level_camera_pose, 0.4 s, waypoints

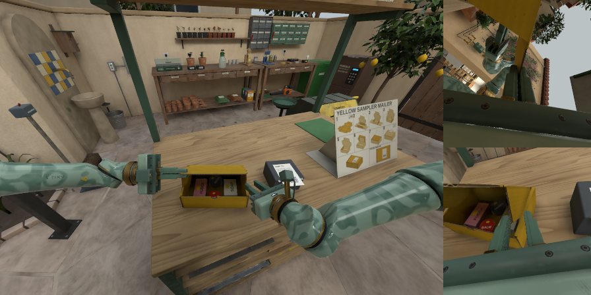R 101 393 310, -37 41 84, 92 0 40, 24. L -113 321 299, 100 1 2, 0 -79 61, 2. Base. Head 0 37. Camera 514, 0 60 80, 100 0 0
R525598327463541584592500540024 L472580325600501502500421561002 B500500500 E500500

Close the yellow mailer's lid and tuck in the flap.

R535593330445559560573498568024 L472580325600501502500421561000
